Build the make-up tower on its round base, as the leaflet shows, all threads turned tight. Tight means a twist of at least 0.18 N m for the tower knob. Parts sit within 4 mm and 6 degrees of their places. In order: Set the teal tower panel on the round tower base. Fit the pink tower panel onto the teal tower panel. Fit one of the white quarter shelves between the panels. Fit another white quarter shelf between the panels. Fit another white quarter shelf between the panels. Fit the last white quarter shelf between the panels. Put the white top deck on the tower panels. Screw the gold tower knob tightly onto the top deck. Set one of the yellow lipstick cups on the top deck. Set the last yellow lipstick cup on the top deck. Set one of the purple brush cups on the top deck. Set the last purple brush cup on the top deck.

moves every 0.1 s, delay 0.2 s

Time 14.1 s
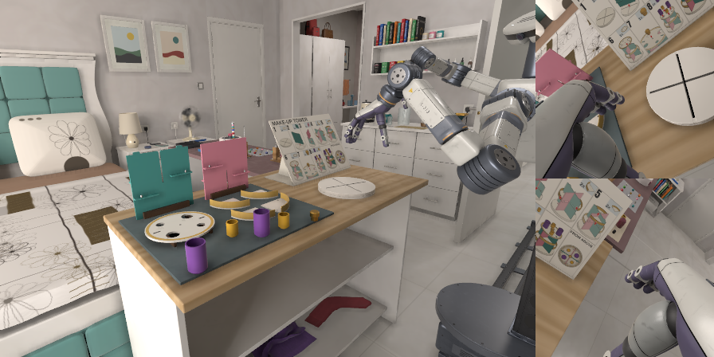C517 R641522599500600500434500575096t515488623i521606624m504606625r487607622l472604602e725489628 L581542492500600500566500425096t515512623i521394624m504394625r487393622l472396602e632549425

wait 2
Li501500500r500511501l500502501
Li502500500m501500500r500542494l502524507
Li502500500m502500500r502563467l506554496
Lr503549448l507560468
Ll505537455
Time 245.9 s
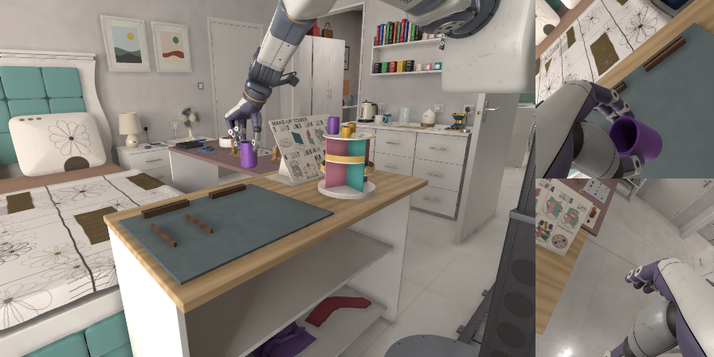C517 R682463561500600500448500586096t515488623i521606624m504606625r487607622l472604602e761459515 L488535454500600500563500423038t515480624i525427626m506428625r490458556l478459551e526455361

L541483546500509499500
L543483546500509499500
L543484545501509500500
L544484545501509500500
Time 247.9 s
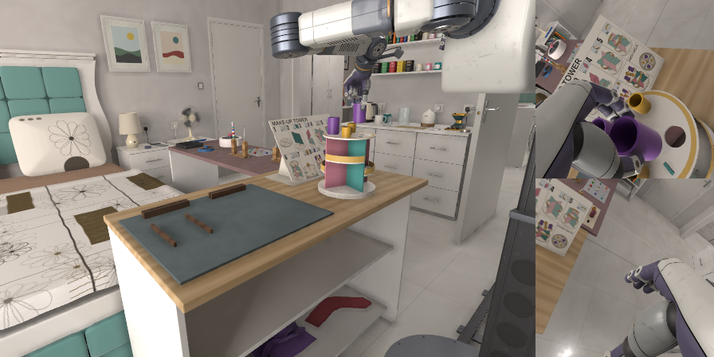C517 R683463561500600500448500586096t515488623i521606624m504606625r487607622l472604602e761459516 L585517530500600500507500400038t515480624i525427626m506428625r490458556l478459551e515468458

L505519501e504513502
L501512500e501508499
L500504500501500500500
hold
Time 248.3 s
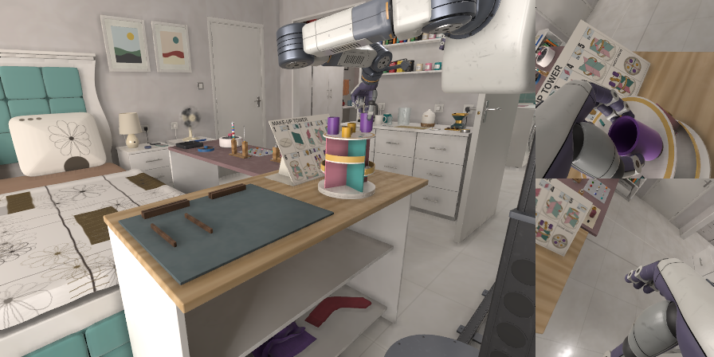C517 R682463561500600500448500586096t515488623i521606624m504606625r487607622l472604602e761459516 L591526532500600500502500400038t515480624i525427626m506428625r490458556l478459551e519473464

hold
hold
L499502499
L499504499
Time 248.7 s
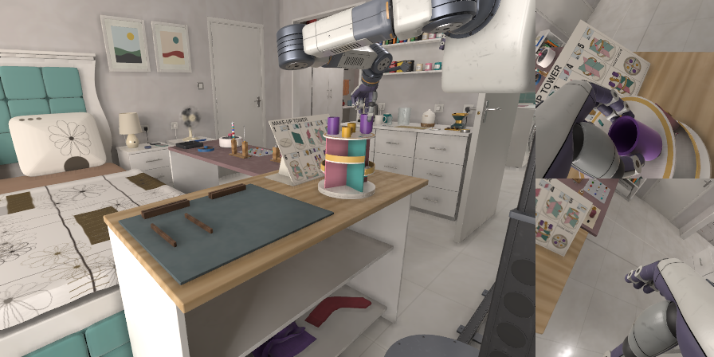C517 R683463561500600500448500586096t515488623i521606624m504606625r487607622l472604602e761459515 L591527532500600501502501400038t515480624i525427626m506428625r490458556l478459551e519474464

L499505499
L500504500500500501500t503482496i498511498r499499500
L500503500
L501503500
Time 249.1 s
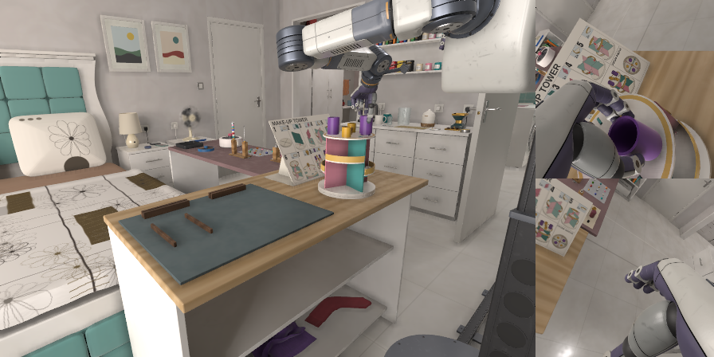C517 R682463561500600500448500586096t515488623i521606624m504606625r487607622l472604602e761459515 L590528531500600501502501400038t515480624i525427626m506428625r490458556l478459551e519475463

L500503500
L500503500
L500503500
Lt500482496
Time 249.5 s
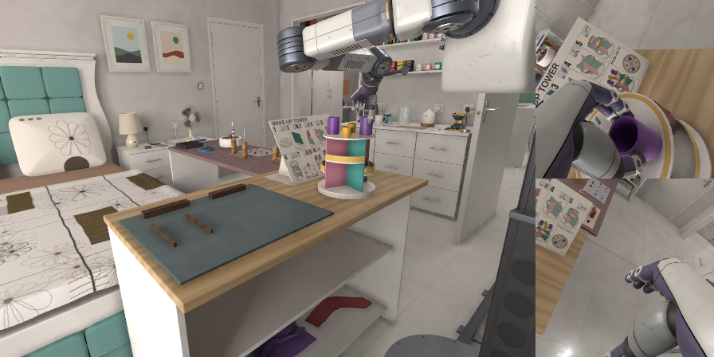C517 R682463561500600500448500586096t515488623i521606624m504606625r487607622l472604602e761459515 L591529532499600501502501400038t517481624i524427626m506428625r489457556l478459551e519475463

hold
hold
Lt500491499i499505499m500504499
Lt501500500i500499500m500501500
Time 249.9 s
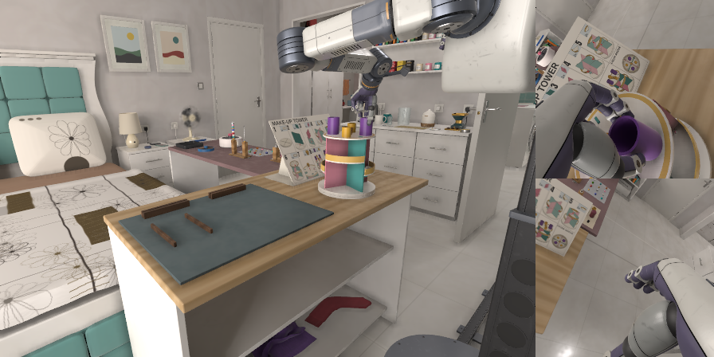C517 R682463561500600500448500586096t515488623i521606624m504606625r487607622l472604602e761459515 L591530531499600501502501400038t516480624i524427626m506428625r489457556l478459551e519476463

Lt501502500i500498500m500498500
Lt500504500i500496500m500496500
Lt500509500i500490500m500489500r500501502l500501501
Lt499508500r501503503l501502505
Lt499504500i500495500r500502506l501501504
Lt499500500m500499500r500501504
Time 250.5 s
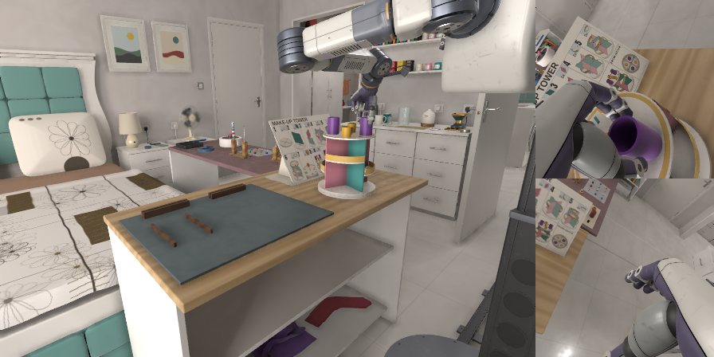C517 R682463561500600500448500586096t515488623i521606624m504606625r487607622l472604602e761459515 L591530531499600501502501400053t517488625i524419626m506420626r490458557l478459551e519476463

L500494500t499499500l500500503
L500485500i499501500r500500502l500500503
L496473499t499507500i499493500m500492500r500500502
L490463496r500500502l500500502e490476492
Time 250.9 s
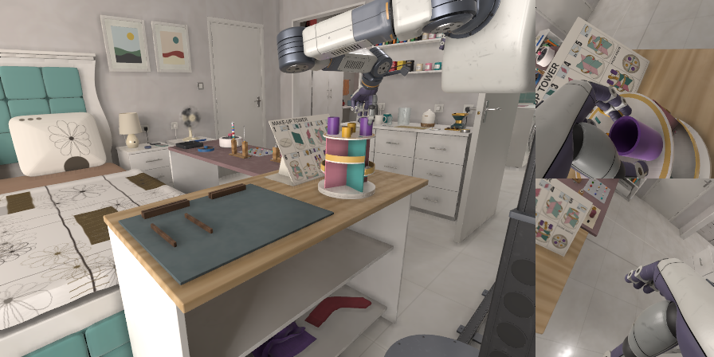C517 R682463561500600500448500586096t515488623i521606624m504606625r487607622l472604602e761459515 L591529532500600501502501400058t516490625i524416626m506417626r490460562l478460556e519476463

L476460491t500506500r500500502e484474479
L459465485r500500502l501500501e476476460
L445475480r500500502e473483444
L439482477l501501501e476486437
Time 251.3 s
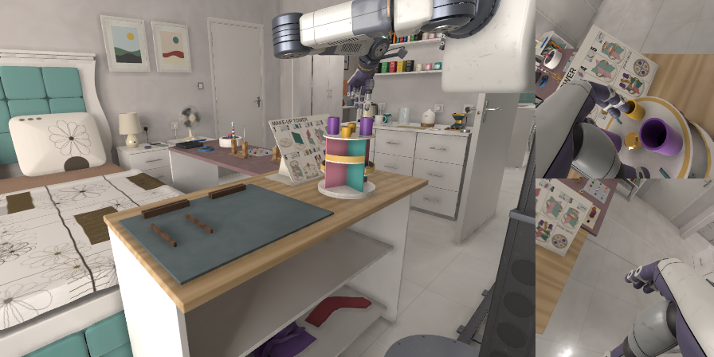C517 R683463562500600500448500586096t515488623i521606624m504606625r487607622l472604602e761459515 L584515529499600501502501400072t515496625i523410626m506409626r490460565l478460559e516468460

L438487476
L438490477
L438492478499500500500
L439495478
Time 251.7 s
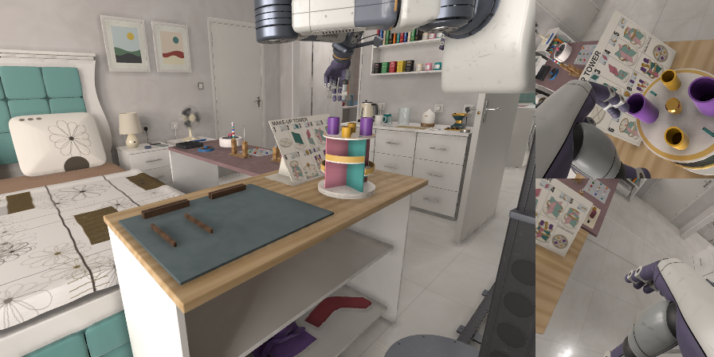C517 R682463561500600500448500586096t515488623i521606624m504606625r487607622l472604602e761459515 L560508520500600501502501400073t515497625i523410626m506409626r490460566l479461560e506462436

L444498479
L451502482
L463506486
L475511491
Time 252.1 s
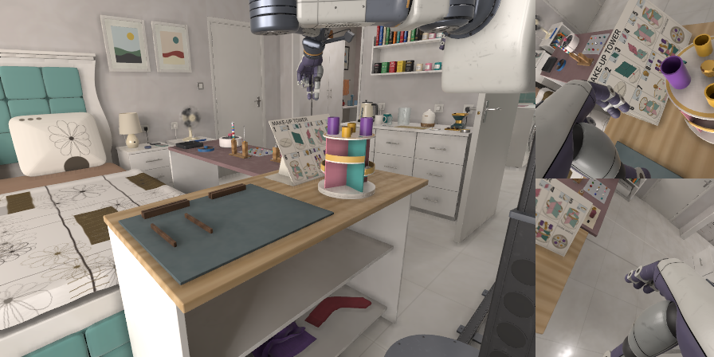C517 R682463561500600500448500586096t515488623i521606624m504606625r487607622l472604602e761459515 L537506512500600500502500400073t515497625i523410626m506409626r490460566l479461560e504461413

L486510495
L494506498
hold
hold
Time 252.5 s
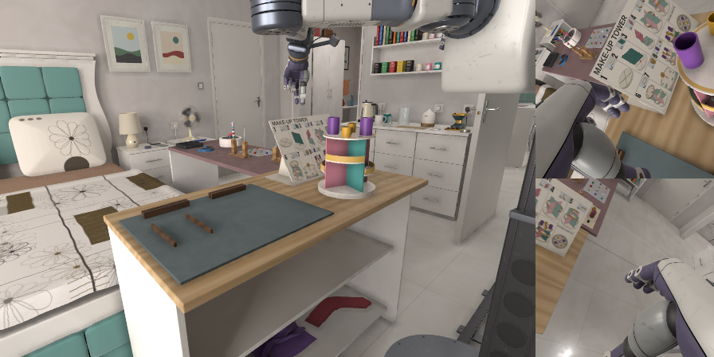C517 R682463561500600500448500586096t515488623i521606624m504606625r487607622l472604602e761459515 L527509508500600500502500400073t515497625i523410626m506409626r490460566l479461560e505462404

hold
hold
hold
hold
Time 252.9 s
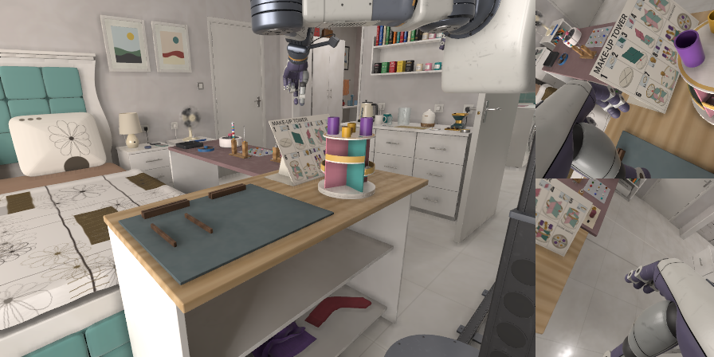C517 R682463561500600500448500586096t515488623i521606624m504606625r487607622l472604602e761459515 L527509508500600500502500400073t515497625i523410626m506409626r490460566l479461560e505462404

hold
hold
hold
hold
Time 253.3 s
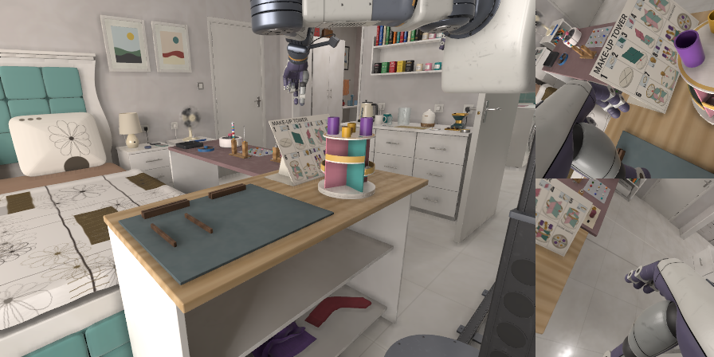C517 R682463561500600500448500586096t515488623i521606624m504606625r487607622l472604602e761459515 L527509508500600500502500400073t515497625i523410626m506409626r490460566l479461560e505462404

done
